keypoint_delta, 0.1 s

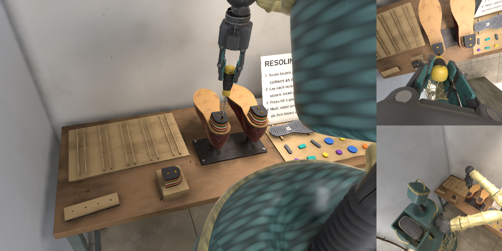R 137 427 707, 1 100 0, 97 -1 -26, 30. Base. Camera 822, 2 67 74, 100 -3 0

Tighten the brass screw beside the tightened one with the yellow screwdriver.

R500502501532500497466501497 B500500500
